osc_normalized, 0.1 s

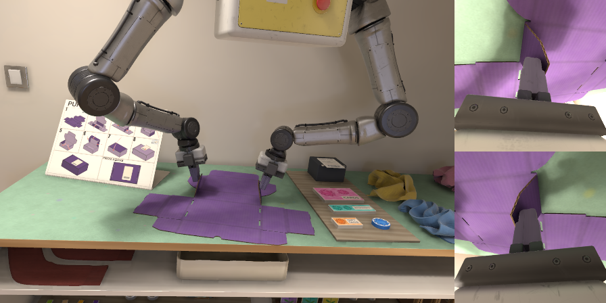R 107 -54 66, 9 24 -97, -33 -91 -26, 0. L 188 164 67, -8 -24 -97, -33 -91 25, 0. Base. Camera -795 321 466, 93 -25 -29, -24 -97 7

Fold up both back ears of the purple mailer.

[0.023, 0.063, -0.061, -0.039, 0.018, 0.002, 0.99, -0.022, -0.067, -0.059, 0.039, -0.018, -0.001, 1.00, 0.000, 0.000, 0.000]
